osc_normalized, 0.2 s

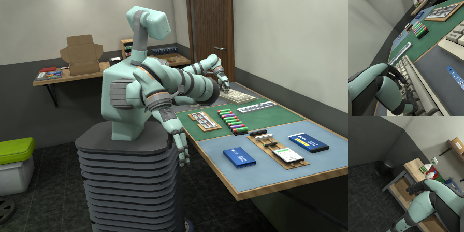R 379 -589 1053, 0 0 -100, 60 -80 0, 81, tips 13 -10 103, 18 89 104, 3 90 105. L 363 571 854, 10 -10 -99, -67 73 -14, 12, tips 14 -22 90, 14 -57 91, 6 -36 62. Base. Camera 582 -1276 1413, -26 90 -35, 96 25 -9

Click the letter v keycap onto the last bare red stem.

[0.000, 0.000, 0.000, 0.000, 0.000, 0.000, -1.00, 0.000, 0.000, 0.000, 0.000, 0.000, 0.000, 0.000, 0.000, 0.000, 0.003, -0.010, -0.030, 0.000, 0.000, 0.000, 0.68, 0.000, 0.000, 0.000, 0.000, 0.000, 0.000, 0.000, 0.000, 0.000, 0.000, 0.000, 0.000]
